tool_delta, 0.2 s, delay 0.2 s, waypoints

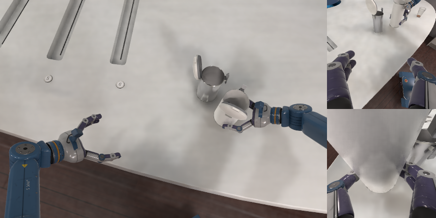R 255 920 355, -87 44 23, 25 -1 97, 79, tips 0 -53 145, 12 43 147, -12 44 146. L -167 800 227, 70 57 42, 51 0 -86, 120, tips 0 69 146, 12 -68 147, -12 -68 147. Camera 1036, 1 93 37, 100 -1 0

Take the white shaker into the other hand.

R536435567525500488485t500533496i500474496m500473496 L501501509499500501501t500500500i500500500m500500500
